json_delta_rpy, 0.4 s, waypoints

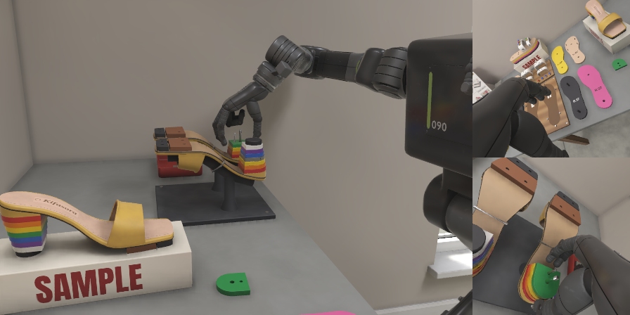R 393 -337 132, 0 0 -100, 96 -28 0, 59, tips 14 10 125, 24 83 125, 7 84 126, -9 40 64, -22 39 58. L 324 264 316, 0 0 -100, -100 0 0, 96, tips 15 12 123, 21 -106 124, 4 -106 125, -13 -107 122, -28 -104 102. Base. Camera 708 535 343, -32 -91 -27, -94 33 1

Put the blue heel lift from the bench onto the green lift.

{"right": {"position": {"x": 0.1, "y": -0.2, "z": 10.4}, "grip": 0.60, "thumb": {"thumb_x": 1.0, "thumb_y": 1.0, "thumb_z": 0.0}, "index": {"index_x": 0.0, "index_y": 0.3, "index_z": 0.0}, "middle": {"middle_x": 0.0, "middle_y": 0.5, "middle_z": 0.0}, "ring": {"ring_x": 0.0, "ring_y": 0.0, "ring_z": 2.0}, "little": {"little_x": 0.5, "little_y": 0.4, "little_z": 1.3}}, "left": {"position": {"x": 0.5, "y": -0.1, "z": -0.1}, "rotation": {"roll": 0.0, "pitch": 0.1, "yaw": 0.0}}, "base": {"forward": -0.5, "left": 0.3, "turn_left": 0.0}}
